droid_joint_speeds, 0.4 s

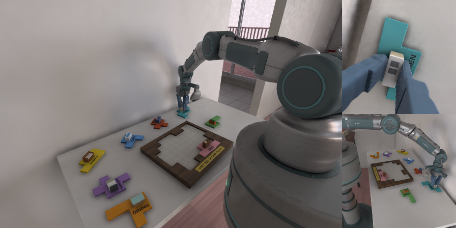R joints 43 81 44 0 55 -119, 569 -507 808, 0 0 -100, -97 25 1, 19. Torso joints 287. Base. Camera 141 442 1331, 43 -77 -48, -87 -49 0

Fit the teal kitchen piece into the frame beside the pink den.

[0.00, -0.05, 0.04, 0.00, 0.01, 0.00, 1.00, 0.000, 0.000, 0.000, 0.000]
